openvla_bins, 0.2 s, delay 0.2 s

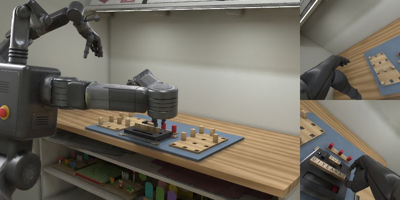R 40 96 1493, 0 98 20, 68 -15 72, 15, tips 15 26 124, 15 68 125, 7 43 70, -10 40 63, -22 40 56. L -269 -211 1667, -2 98 19, -47 16 -87, 96, tips 15 12 123, 21 -106 124, 4 -106 125, -13 -107 122, -28 -104 102. Base. Camera 466, 2 -98 -19

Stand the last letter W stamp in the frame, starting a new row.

162 132 120 128 126 130 41 128 128 128 128 128 128 128 128 129 128 128 129 128 128 128 128 128 128 128 128 128 255 128 128 128 128 128 128 128 128 128 128 128 128 128 128 128 128 128 128
